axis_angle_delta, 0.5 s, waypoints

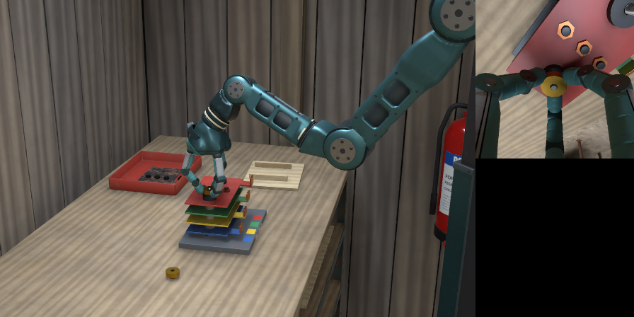R 393 -403 980, 0 0 -100, -87 50 0, 23, tips 0 -20 151, 16 9 151, -18 10 152. Base. Camera 1002 844 1555, -45 -82 -34, -88 48 0

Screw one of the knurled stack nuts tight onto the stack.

position: 0.2 0.2 0.1; rotation: 0.00 -0.01 -1.00 10.9; gripper: 2.6; thumb: 0.0 -0.1 0.0; index: 0.1 0.1 0.0; middle: -0.1 0.0 0.0
base: 0.0 0.0 0.0
